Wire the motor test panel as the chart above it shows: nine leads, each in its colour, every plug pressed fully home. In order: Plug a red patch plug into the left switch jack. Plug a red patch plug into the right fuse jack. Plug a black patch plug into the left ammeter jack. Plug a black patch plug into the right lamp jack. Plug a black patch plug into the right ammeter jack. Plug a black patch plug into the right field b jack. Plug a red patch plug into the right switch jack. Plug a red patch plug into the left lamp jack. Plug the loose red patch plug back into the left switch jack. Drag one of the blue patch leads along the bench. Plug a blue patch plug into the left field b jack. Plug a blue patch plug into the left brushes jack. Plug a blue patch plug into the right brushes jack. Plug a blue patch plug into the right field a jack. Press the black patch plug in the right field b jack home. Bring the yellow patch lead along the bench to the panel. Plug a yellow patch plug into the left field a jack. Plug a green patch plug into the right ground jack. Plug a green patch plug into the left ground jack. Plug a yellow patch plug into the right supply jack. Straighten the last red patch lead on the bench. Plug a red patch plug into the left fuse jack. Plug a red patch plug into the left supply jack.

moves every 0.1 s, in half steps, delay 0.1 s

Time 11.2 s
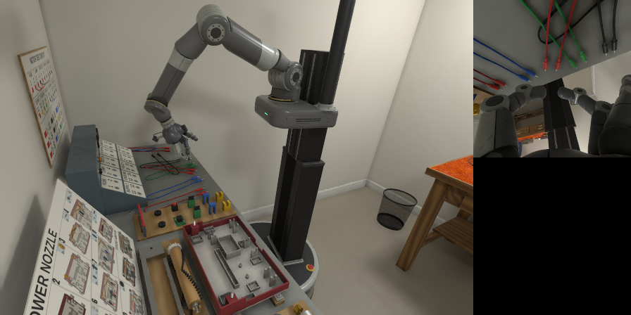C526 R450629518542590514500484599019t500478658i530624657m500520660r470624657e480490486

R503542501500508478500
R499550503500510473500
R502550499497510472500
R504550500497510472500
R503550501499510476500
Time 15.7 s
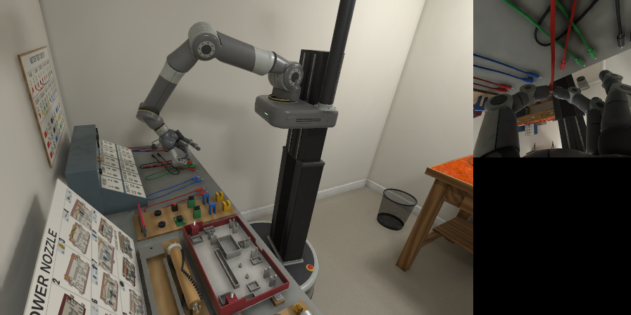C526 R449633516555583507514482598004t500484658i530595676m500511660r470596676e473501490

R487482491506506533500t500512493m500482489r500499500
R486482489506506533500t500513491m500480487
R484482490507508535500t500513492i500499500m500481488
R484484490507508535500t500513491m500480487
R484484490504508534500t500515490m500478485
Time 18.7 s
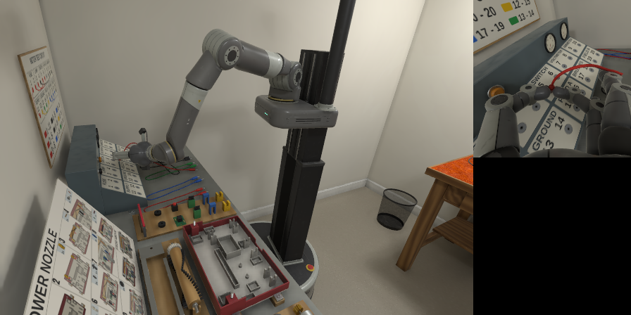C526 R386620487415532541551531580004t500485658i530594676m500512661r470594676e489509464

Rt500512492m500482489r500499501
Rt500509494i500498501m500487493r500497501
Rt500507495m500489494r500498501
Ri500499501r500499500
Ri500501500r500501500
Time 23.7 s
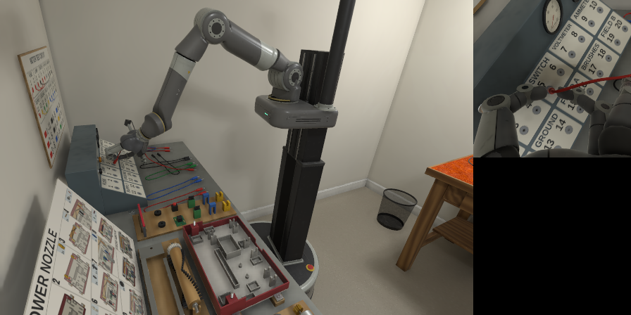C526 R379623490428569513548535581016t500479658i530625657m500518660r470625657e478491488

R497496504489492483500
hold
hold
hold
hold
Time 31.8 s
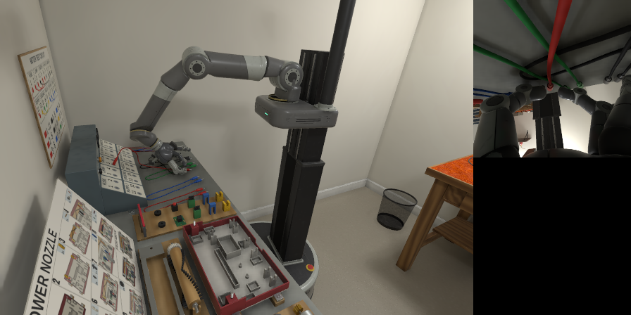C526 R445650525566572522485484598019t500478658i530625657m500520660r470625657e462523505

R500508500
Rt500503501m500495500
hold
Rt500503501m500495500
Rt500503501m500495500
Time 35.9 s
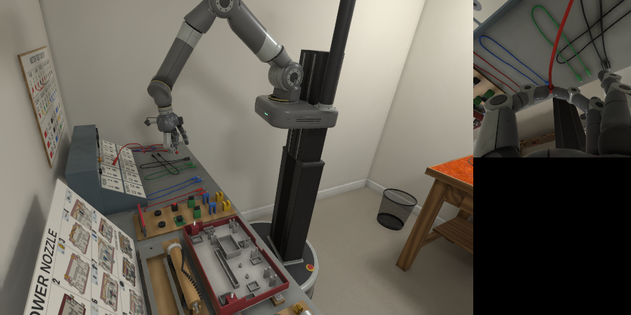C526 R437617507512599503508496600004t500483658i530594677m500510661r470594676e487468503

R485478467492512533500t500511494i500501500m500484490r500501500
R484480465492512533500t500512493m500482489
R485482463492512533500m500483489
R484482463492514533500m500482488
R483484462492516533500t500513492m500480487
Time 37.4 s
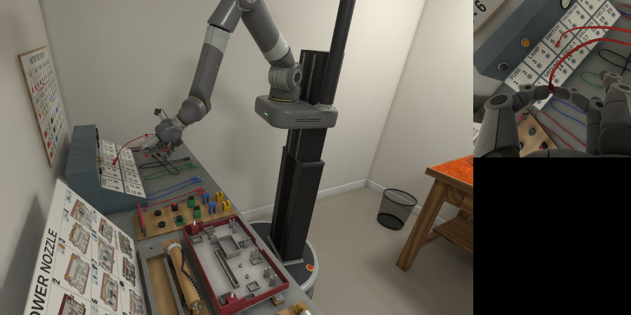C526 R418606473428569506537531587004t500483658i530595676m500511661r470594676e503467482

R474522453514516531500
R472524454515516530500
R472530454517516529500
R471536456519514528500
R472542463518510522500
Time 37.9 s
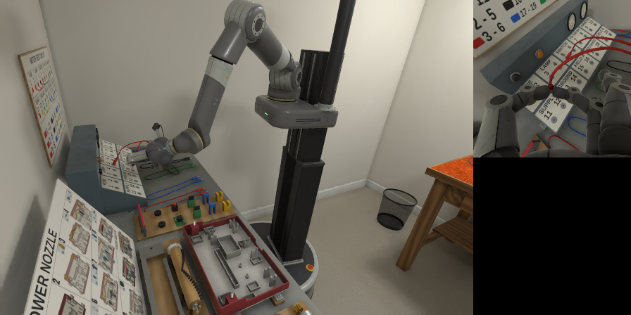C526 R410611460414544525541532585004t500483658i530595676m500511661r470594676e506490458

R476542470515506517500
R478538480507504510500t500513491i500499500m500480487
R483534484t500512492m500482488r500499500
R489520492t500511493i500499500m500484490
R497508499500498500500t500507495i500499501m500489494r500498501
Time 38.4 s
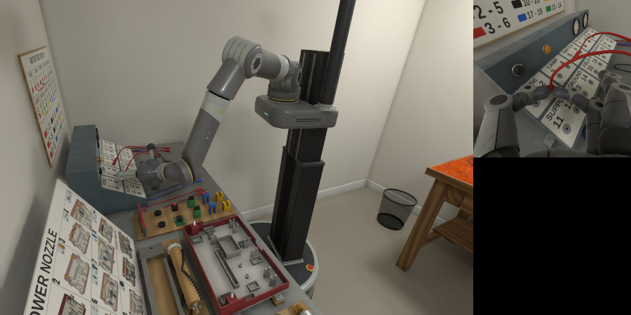C526 R404621453411529535543529586004t500483658i530594677m500511661r470594677e505513450

R500500500r500500501
Ri500501500r500501500
hold
hold
R490494507
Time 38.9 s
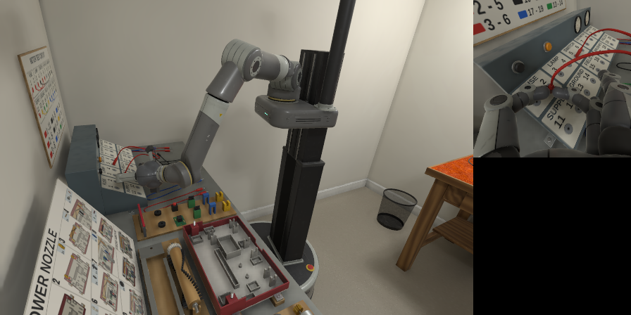C526 R403622453411529535542529586004t500483658i530594677m500511661r470594677e505514450

R482490514
R480492514
R482498509
R487504502
R493508499
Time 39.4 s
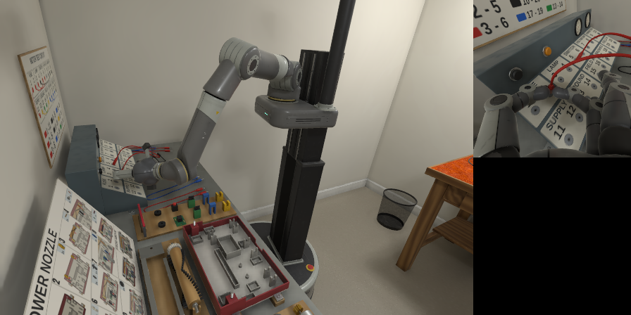C526 R399621455411529534542529586004t500483658i530594677m500511661r470594677e503513451

R496508497
R496508497
R497508499
R497506499
hold
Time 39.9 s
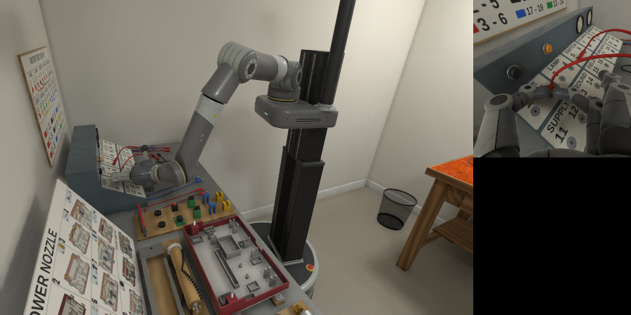C526 R398623455411529535543529586004t500483658i530594677m500511661r470594677e502516452

hold
hold
hold
R498504501t500508495m500487492
R497506504m500486492
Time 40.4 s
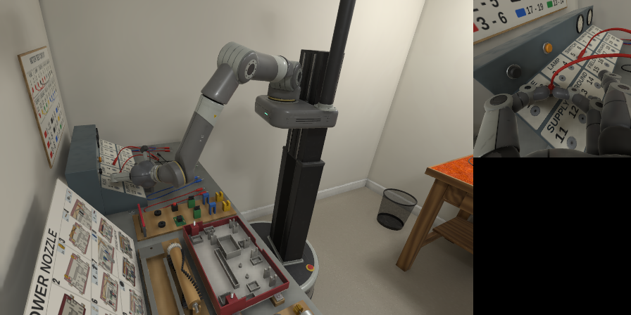C526 R398623455411529534542529586004t500483658i530594677m500511661r470594677e502516451

R496508505t500510494m500484490
R496510505t500511493m500482488
R495510503t500513492m500479486
R496510502t500515491m500476484
Rt500516490m500474481
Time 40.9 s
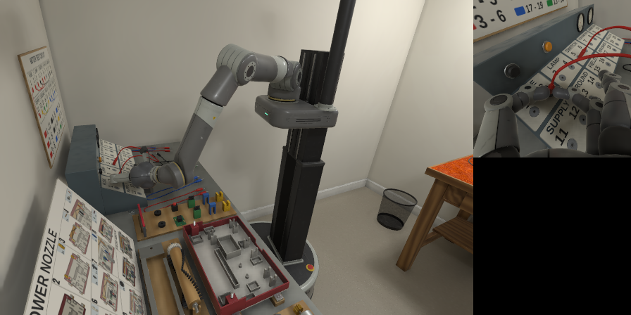C526 R397624455411529534542529586004t500484658i530594677m500511661r470594677e502518452

Rt500518489m500472479
hold
hold
R500504504t500509495m500484491
R500500504t500499500m500499500
R502500504t500498500m500501500
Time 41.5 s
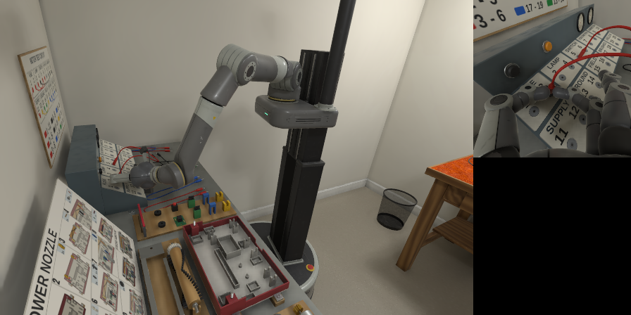C526 R397624455411529534542529586004t500484658i530594677m500511662r470594677e502518452

R502500504499500498500t500497500m500503500
R499496503495496489500t500496500m500505500
R497494504487492480500t500495500i500509496m500508499r500509496
R496492506485490474500t500498500i500517491m500506499r500517491
R498494505485488474500i500522486m500503499r500523486
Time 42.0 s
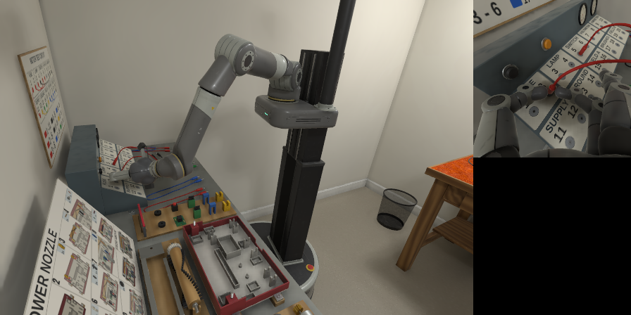C526 R397624456413540529542530586014t500479658i530598675m500517661r470598675e500511454

R498494505485488474500i500519487r500520486
R498494505484490472500i500513490
R497492504484490472500i500509493r500508493
R497492504484490472500i500505495r500505496
R496492505484488472500
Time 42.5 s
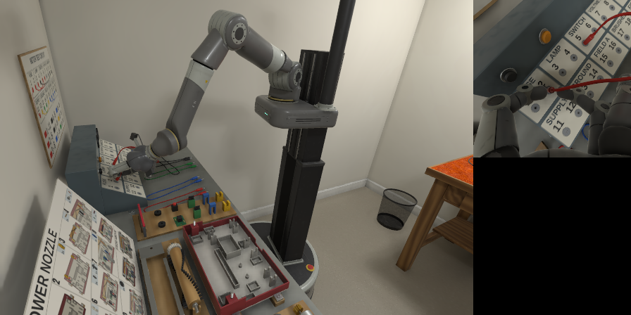C526 R397623456424563513541532585016t500479658i530622659m500518661r470622659e494494466

R497494504485488474500i500501499
R497496504492494484500i500505496
Ri500505496
hold
hold
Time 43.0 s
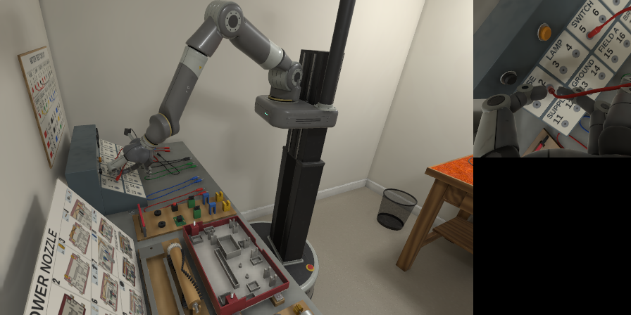C526 R397622457433575503541533585016t500479658i530625657m500518661r470624657e489486476

hold
hold
hold
hold
hold
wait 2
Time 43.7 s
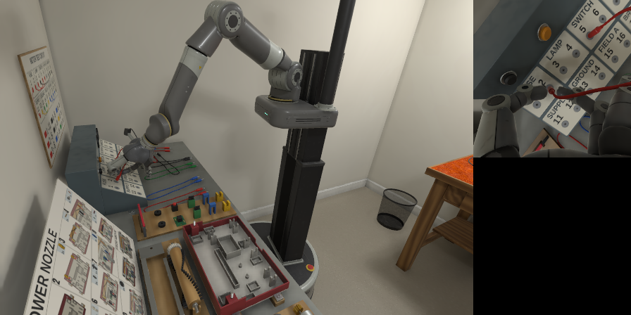C526 R396622457433575503541533585016t500479658i530623658m500518661r470624657e489486476

R501500502t500504500m500495500
Rt500505500m500494500
Rt500505500
Rt500504500m500494500
Rt500504500m500494500
Rt500502498i500501499m500495497
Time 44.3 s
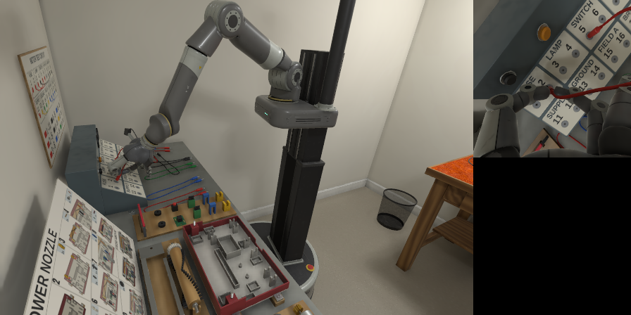C526 R396622457433575503541533585005t500484658i530623658m500512661r470624657e489486476

R500500500t500509494i500498502m500484490r500497503
Rt500516489i500494505m500474481r500493506
Rt500519488i500491507m500471479r500491508
Ri500491507r500492507
Ri500493505r500492506
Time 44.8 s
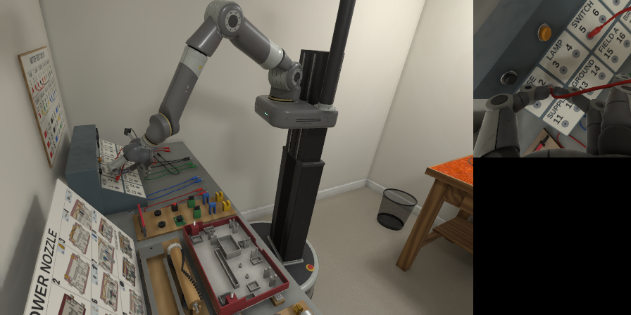C526 R396622457433575503541533585004t500484659i530614666m500511661r470618663e489486476

R498506501i500497502r500493505
R497510499t500519487r500494504
R494514496i500501499r500494504
R491520496
R491524496r500496503
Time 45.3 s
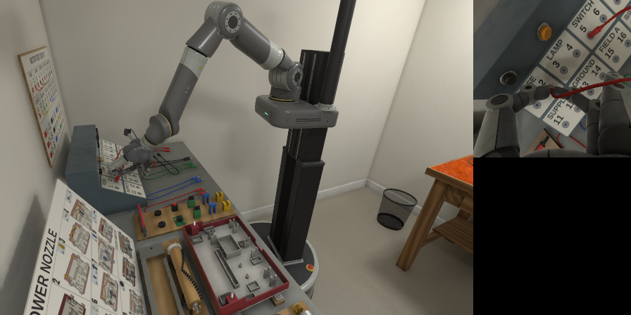C526 R396622457433574503541533585004t500484658i530605672m500511661r470608670e489487476

R489524497
R492518497
Rm500470479r500502499
hold
hold
R497510499t500517490i500504498m500473482r500504497
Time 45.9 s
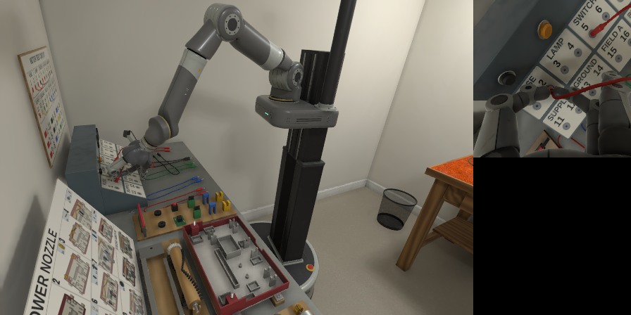C526 R396624456433574503541533585004t500484658i530603673m500512661r470606672e488488476

R501502502t500508494i500508494m500486490r500510493
R501500502t500497499i500515489m500502497r500517487
R503498501t500493501i500512491m500509499
R510488502t500493501i500513490m500510500r500510492
R517478498t500494500i500510492r500505495
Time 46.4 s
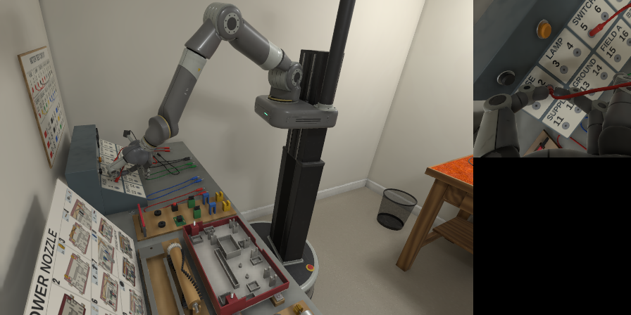C526 R396623457434575503541533585011t500481658i530616664m500515659r470621661e488488476

R524470494t500498500m500503501r500503497
R528460493497500499500
R522440486491500496500
R513426482483500493500
R507422483479500490500r500505496
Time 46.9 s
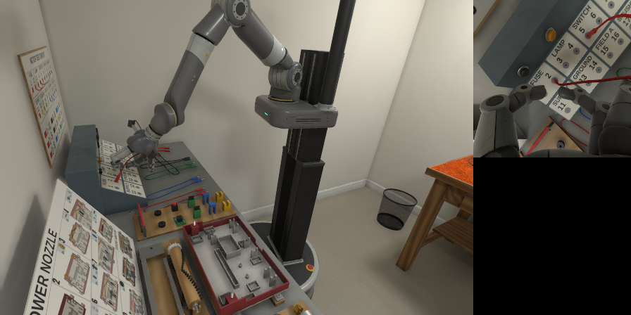C526 R402611454435576499541537583020t500478658i530625657m500521660r470621660e494477478

R504422487479500490500
R504424487482500491500r500503497e532448533
R505428493485498492500e530454532
R510440515497494495500e523458545
R514458549511490499500e518462549
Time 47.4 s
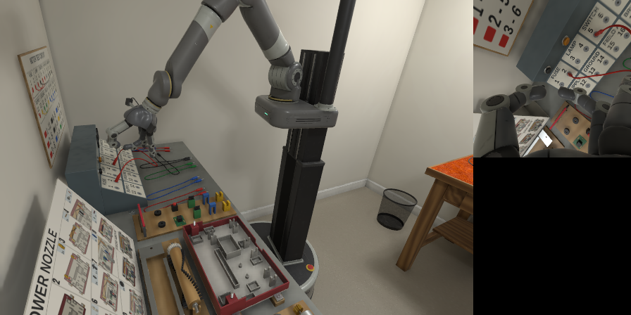C526 R404590450441579486544546577020t500478658i530625657m500520660r470625657e502462488

R519484573521484501500e515470537
R522508587528478502500
R524524595529478499500
R525530597528478497500
R527532596526478498500
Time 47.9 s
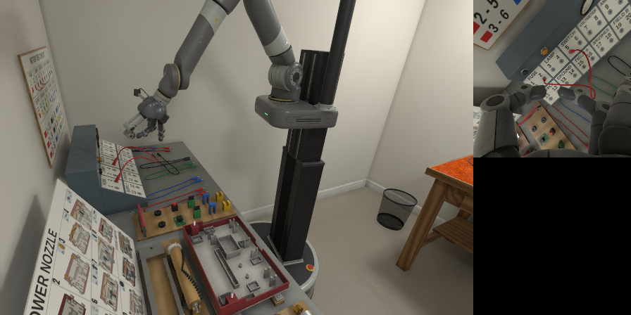C526 R410590473442581494528527592020t500478658i530625657m500520660r470625657e506455498

R529534595526478498500
R530536595523476497500
R531538592522476495500
R531538592520476494500
R533538591519474493500
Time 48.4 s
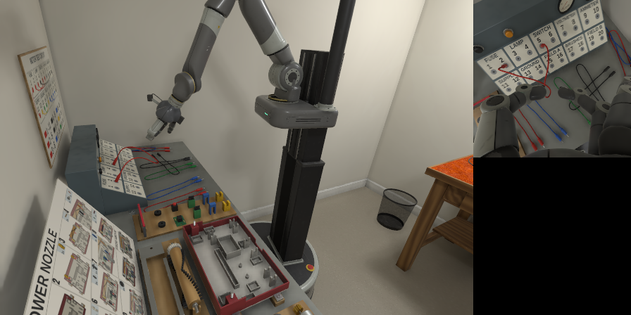C526 R418599499445584500506504600020t500478658i530625657m500520660r470625657e500454513

R533538591519472493500
R535538590516472492500
R537540589513470491500
R538540588512468492500
R540542587512468492500
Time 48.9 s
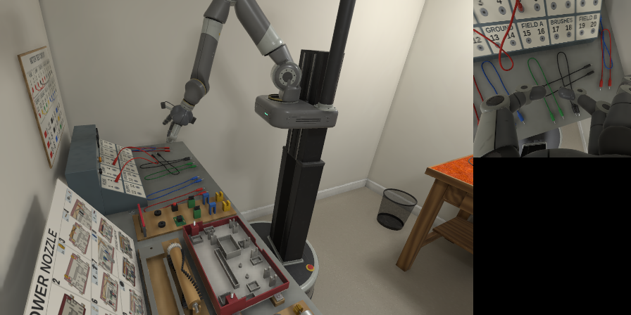C526 R428610524451587499477489597020t500478658i530625657m500520660r470625657e494456532

R542542586510468493500
R541542585507466492500
R540542583507466492500
R541542580508466494500
R542542573506466495500
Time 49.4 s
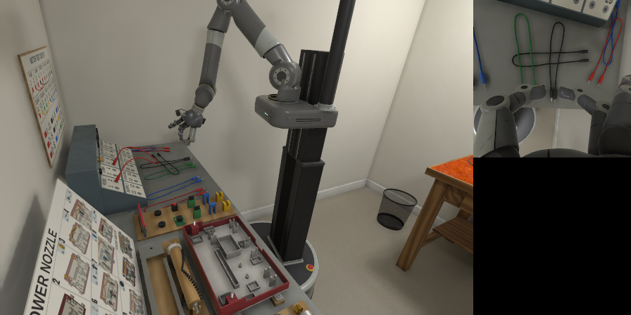C526 R440622548459591492446483582020t500478658i530625657m500520660r470625657e491463558

R537540564504470494500
R532536553502474495500
R524532537501484497500
R517526525502494499500
R509516513
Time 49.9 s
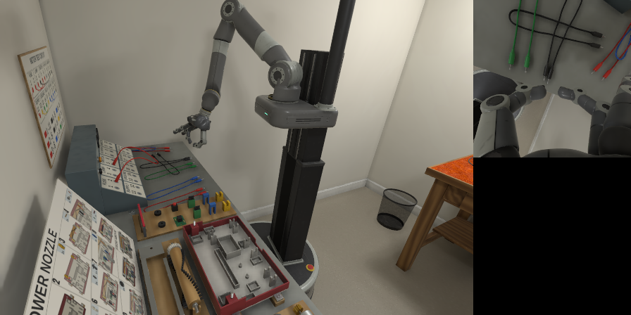C526 R448633562465593486428483567020t500478658i530625657m500520660r470625657e495472580

R502506504500500500500
hold
hold
R486514485499496498500
R472530472498492496500
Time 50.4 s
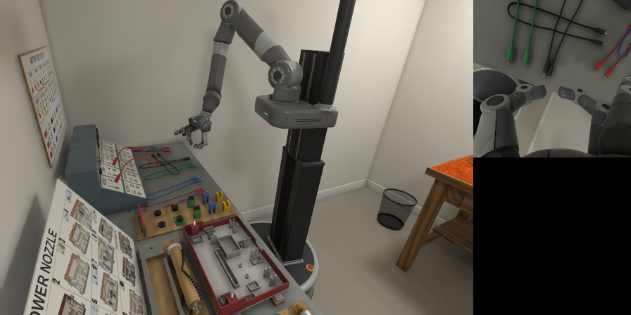C526 R449634563465593486427483566020t500478658i530625657m500520660r470625657e495474582

R468538467495490496500
R468536467496490497500
R468534469498490496500
R470532468498490496500
R481532480
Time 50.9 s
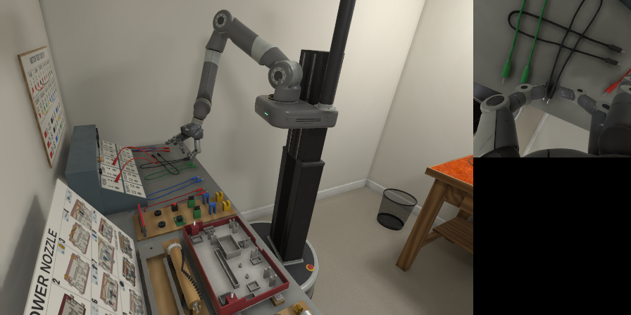C526 R440644554470593480420487559020t500478658i530625657m500520660r470625657e487484582

R495528494498498501500
R500522500
R501518502
R500512500
R503506501
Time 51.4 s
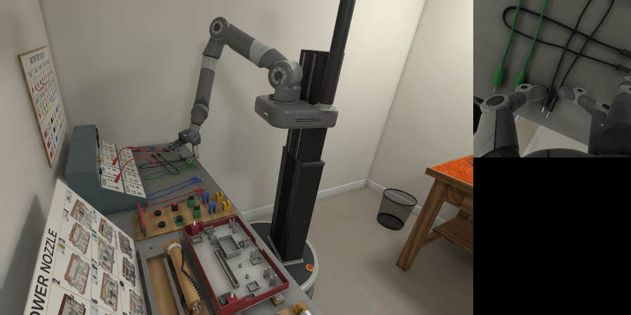C526 R438651552471593478419488558019t500478658i530625657m500520660r470625657e483492583

R510506506
R514506511
R513506509t500498501
R507506505t500502501m500495500
Rt500503501
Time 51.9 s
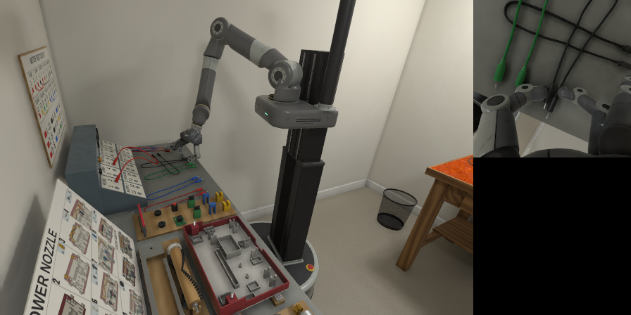C526 R440651553471593478419488558018t500479657i530625657m500520660r470625657e483492584

Rm500495500
Rt500503501m500495500
Rt500497501m500495500
Rt500498501m500499500
Rt500501500i500498501m500497498r500497503
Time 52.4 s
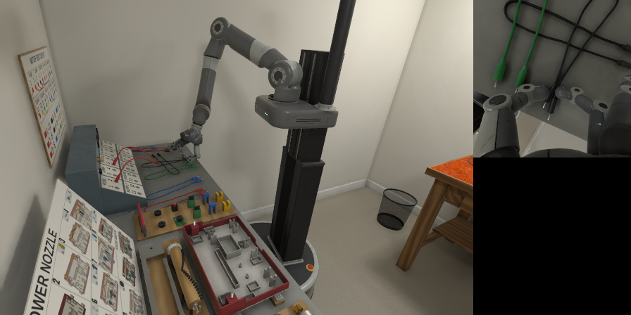C526 R440651554471593479419488558010t500482657i530625657m500515660r470625657e483492584

Rt500503500i500494505m500496498r500493506
Ri500492507r500493506
Ri500492506r500492506
Ri500492506m500496499r500492506
R501496502t500501500i500492506r500492506
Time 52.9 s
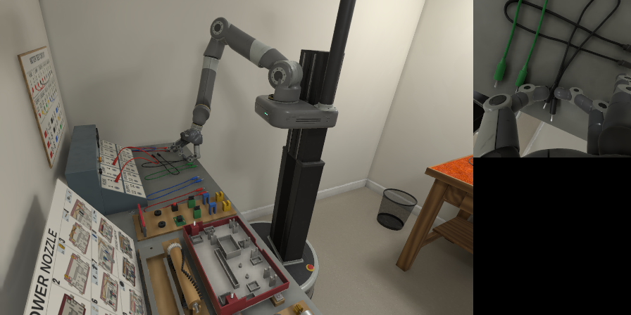C526 R440651553471593479419488558008t500483657i530616664m500514659r470617664e483492584

R501488502i500492505r500492505
R502482499t500502500i500492505m500496499r500492505
R502478499i500496503m500497499
R500474500i500497501m500499500r500496502
R500474500i500500499m500498500r500500499
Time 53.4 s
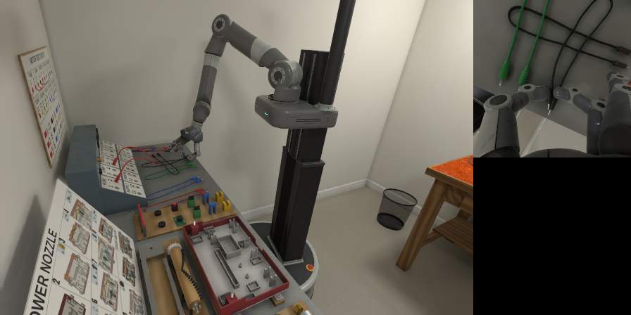C526 R441647554471593479419488558005t500483657i530607671m500512659r470606671e485489584

R500484500i500503498r500503498
Rr500505497
Rm500497499
R498500501t500502499i500501499r500502499
hold
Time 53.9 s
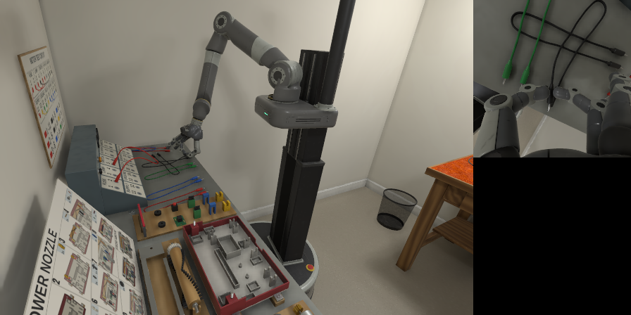C526 R440644554471593479419488558005t500484658i530610669m500512660r470609669e487486584

Rm500497498r500501499
R496494502500498500500
R487484509497492499500r500500501
R481478516495482498500i500499501m500496498r500499501
R480480522492474497500t500503499i500497502r500497502
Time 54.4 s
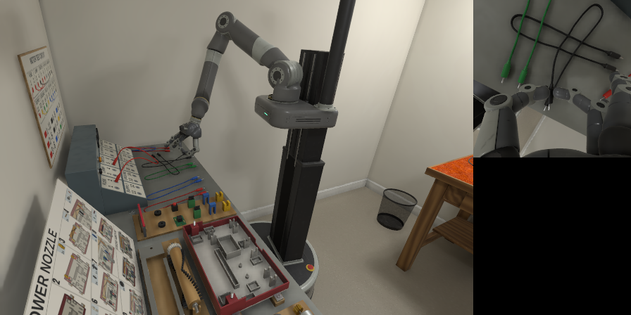C526 R438642555472593476417489554005t500484658i530610668m500512660r470611668e490486587

R475484522490468498500i500495503m500495497r500498501
R476486519489466501500t500504499i500494504m500494497r500495503
R477488516490466503500t500504498i500493504m500493496r500493504
R476492515494466505500t500505498i500493504
R478496514498466505500t500505497m500492495r500494503
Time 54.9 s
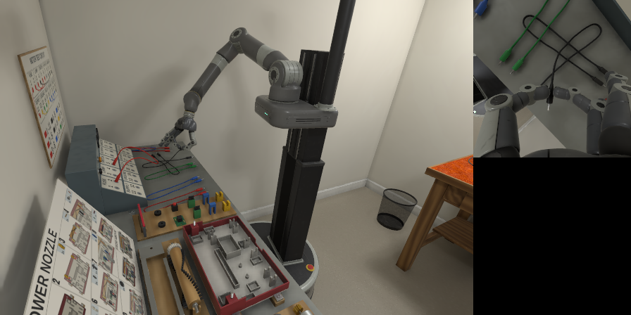C526 R432638560482591462404492527005t500484658i530603673m500512660r470603672e506501610

R480498510504466507500i500495502r500495502
R483502506511468508500r500495502
R486506503518472509500i500497501r500495502
R487508502522476509500i500498501
R491510500527480509500i500498501m500492496
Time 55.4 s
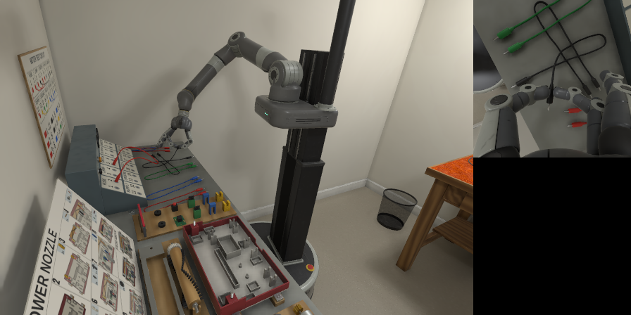C526 R428638562487593466401484495005t500484658i530596675m500512660r470596676e504505610

R495512498530482510500t500504498m500493497
R495512496533484508500t500505498m500492496
R495514496532486506500t500505497
R497514495532488506500m500492495e431452387
R500516496531490504500e434462379
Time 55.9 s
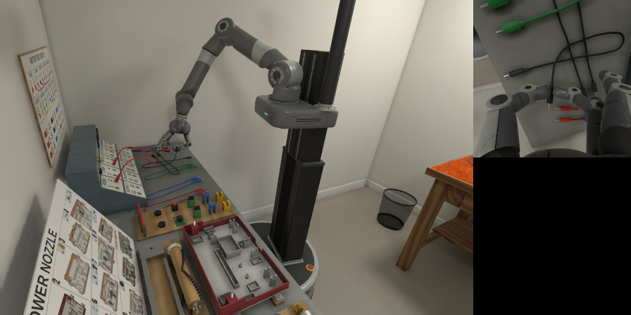C526 R426643562483598491405481474004t500484658i530595676m500512660r470595676e489492591

R500516496527492504500e438474374
R498516496521494502500e448486385
R499518498e464502426
R500520500504500500500e480510465
R502520504t500504498m500494497e487514484
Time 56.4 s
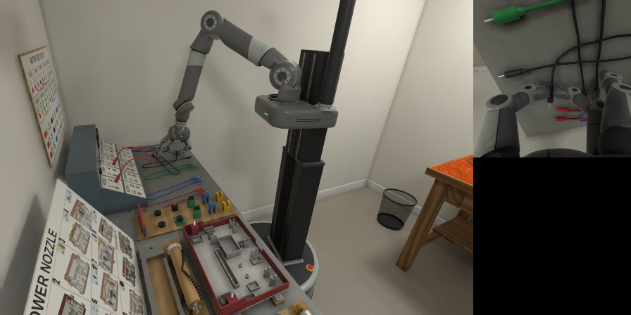C526 R426648562481598507407484466004t500484658i530595676m500511660r470595676e475487563

R501514502504500500500t500503499i500502499m500496498r500502499e489510483
R502508499511502503500t500503498i500506497r500506497e486502464
R501504497514502506500i500508496r500509496e484502456
R501506497516502505500t500504498m500495498
R501504497521504505500i500502499m500494497r500502499
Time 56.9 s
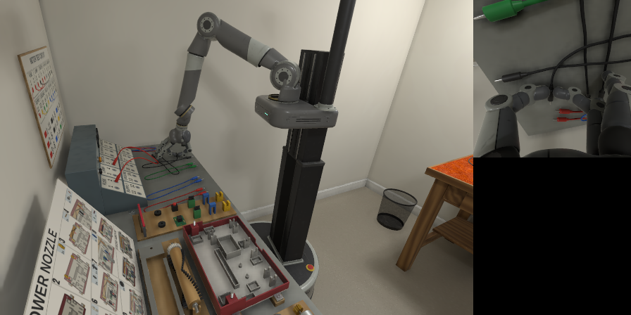C526 R426650562478596515408484465004t500484658i530601673m500511660r470601673e471489557

R501502497527506509500t500505498i500497502r500496502
R500504496530506510500t500505497i500494503m500493496r500495503
R501506497531506509500t500506497i500492504m500492496r500494503
R502508499533506508500
R503510501533506508500i500492504
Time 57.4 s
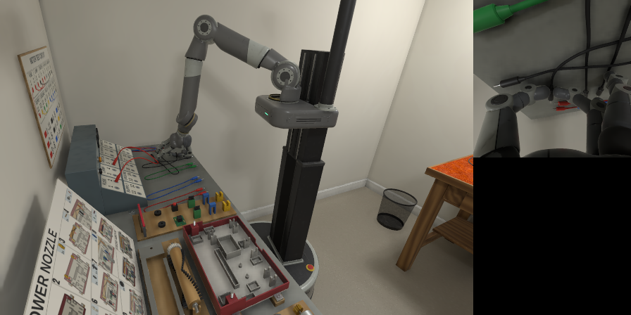C526 R426650561469588537408482465004t500484658i530603672m500512660r470598675e468493549

R501512502535508507500r500498501
R502512504536510504500
R500512504530508501500
R499512507521506496500i500492504
hold
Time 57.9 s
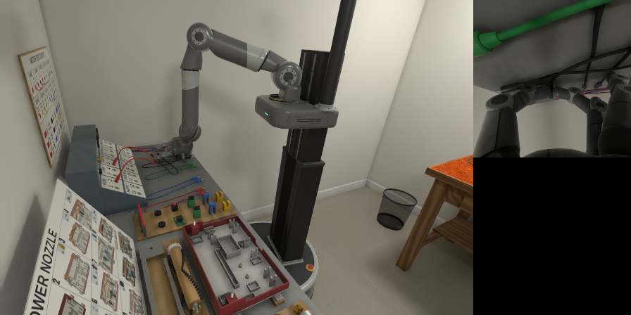C526 R426650560461573556409480464004t500484658i530604671m500512660r470595676e463501532

hold
Ri500493504
hold
hold
hold
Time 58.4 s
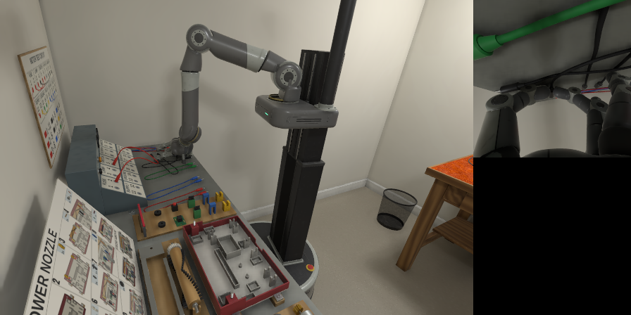C526 R426650560461572558409480464004t500484658i530605670m500512661r470595676e462502530

hold
hold
Rt500509495i500494503m500486492r500503498
R499510507t500514492m500479487r500504498
R499508507t500515491i500494504m500477485r500502499
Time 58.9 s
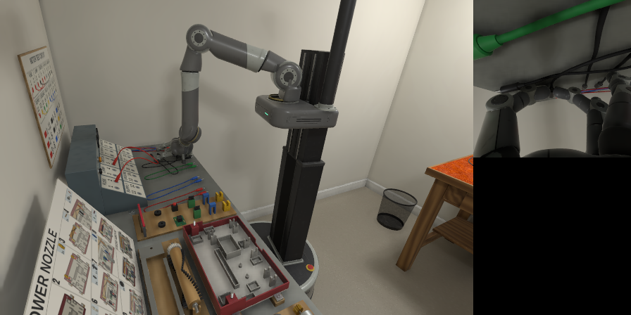C526 R426650561461572558409480464004t500485659i530606670m500512661r470596676e462502530

R498506505i500494503r500499500
R496500506t500515490
R496494506i500492504r500498501
R498484505i500494503r500499501
R500474504
